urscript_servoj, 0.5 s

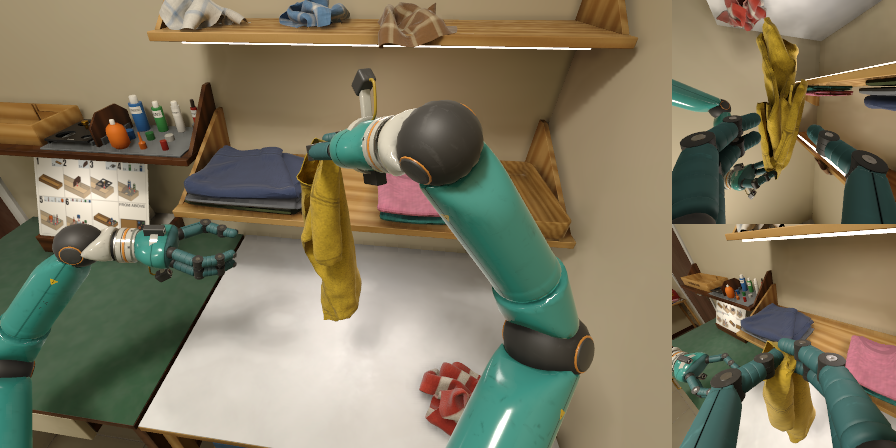R joints 131 63 -27 96 -99 91 -57, 515 -99 1389, 76 53 -38, 57 -82 -1, 0, tips 0 -7 145, 12 2 147, -12 9 145. L joints 75 66 -3 116 -70 55 78, 490 89 1198, 31 -94 -17, 95 30 6, 51, tips 0 34 146, 12 -33 146, -12 -33 147. Torso joints 385. Base. Camera 47 -175 1601, 79 11 -60, 14 -99 -1
servoj([2.2907, 1.0986, -0.4705, 1.6735, -1.7209, 1.5799, -0.9924]) # right
rq_move(255) # right
set_thumb([0.000, -0.007, 0.145]) # right
set_index([0.012, 0.002, 0.147]) # right
set_middle([-0.012, 0.009, 0.145]) # right
servoj([1.3138, 1.1571, -0.0583, 2.0251, -1.2210, 0.9626, 1.3597]) # left
rq_move(152) # left
set_thumb([0.000, 0.034, 0.146]) # left
set_index([0.012, -0.033, 0.146]) # left
set_middle([-0.012, -0.033, 0.147]) # left
set_torso([0.385])
set_base([0.000, 0.000, 0.0000])

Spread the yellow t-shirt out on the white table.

servoj([2.2924, 1.0947, -0.4734, 1.6651, -1.7244, 1.5766, -0.9980]) # right
set_thumb([0.000, 0.019, 0.129]) # right
set_index([0.012, -0.021, 0.133]) # right
set_middle([-0.012, -0.008, 0.136]) # right
servoj([1.3155, 1.1233, -0.0616, 2.0473, -1.2332, 0.8964, 1.4069]) # left
rq_move(153) # left
set_thumb([0.000, 0.035, 0.146]) # left
set_index([0.012, -0.034, 0.146]) # left
